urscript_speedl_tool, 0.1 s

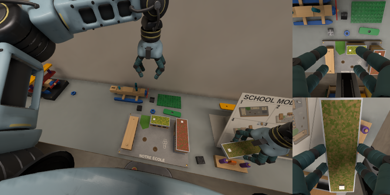R 395 453 87, 0 100 0, 14 0 -99, 46, tips 18 -31 130, 19 32 131, -19 32 131, -19 -31 131. L 13 285 341, 0 100 0, 98 0 -18, 45, tips 19 31 131, 19 -30 131, -19 -30 131, -19 30 131. Base. Camera 590, 0 80 59, 100 0 0

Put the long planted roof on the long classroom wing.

speedl(in_tool([0.017, -0.008, -0.083, 0.00, 0.00, 0.00]), a=5) # right
rq_move(184) # right
set_thumb([0.000, 0.000, 0.000]) # right
set_index([0.000, 0.000, 0.000]) # right
set_middle([0.000, 0.000, 0.000]) # right
set_ring([0.000, 0.000, 0.000]) # right
speedl(in_tool([0.000, 0.003, 0.000, 0.00, 0.00, 0.00]), a=5) # left
rq_move(152) # left
set_thumb([0.000, 0.000, 0.000]) # left
set_index([0.000, 0.000, 0.000]) # left
set_middle([0.000, 0.000, 0.000]) # left
set_ring([0.000, 0.000, 0.000]) # left
set_base([0.000, 0.000, 0.00])
